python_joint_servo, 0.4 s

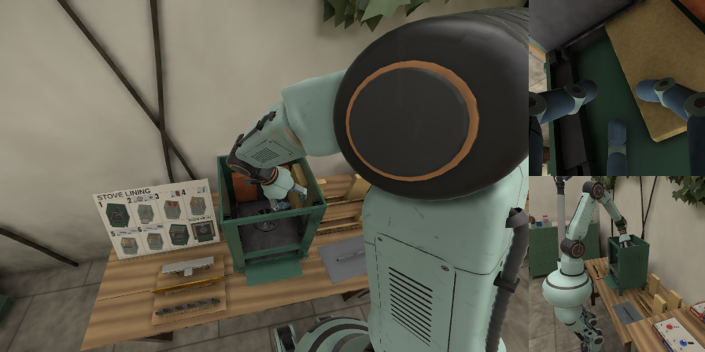R joints -24 17 116 -39 59 108, 392 44 351, 6 -52 -85, 53 -71 47, 40, tips 0 -28 147, 24 14 147, -24 14 147. Torso joints 287. Base. Head -10 49. Camera 48 196 875, 64 -12 -76, -18 -98 0
arm.servo_j([-0.426, 0.289, 2.029, -0.687, 1.021, 1.884])
arm.gripper.move(0.040)
arm.move_thumb(0.000, -0.028, 0.147)
arm.move_index(0.024, 0.014, 0.147)
arm.move_middle(-0.024, 0.014, 0.147)
torso.move(0.287)
base.move(0.000, 0.000, 0.000)
head.move(-0.182, 0.858)

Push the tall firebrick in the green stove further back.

arm.servo_j([-0.409, 0.369, 2.101, -0.793, 0.881, 1.718])
arm.move_middle(-0.023, 0.014, 0.146)
head.move(-0.185, 0.857)
